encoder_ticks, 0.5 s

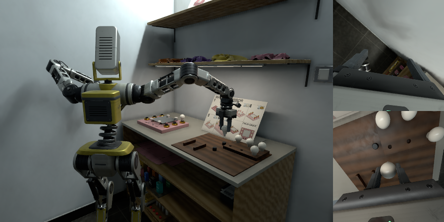R joints 51 133 -88 88 -60 65 0, 56 -672 136, 0 0 -100, -78 -63 0, 40. L joints 139 44 -144 122 -84 74 -48, 393 286 169, 12 32 -94, 94 -34 0, 110. Torso joints 385. Base. Camera -1045 -421 493, 97 8 -22, 8 -100 -1
2626,3560,1041,3047,1361,2787,2044,40,3627,2550,408,3435,1091,2891,1503,110,385,0,0,2048

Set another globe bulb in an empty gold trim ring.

2623,3557,1044,3047,1360,2786,2048,36,3630,2553,407,3438,1089,2892,1502,110,385,0,0,2213
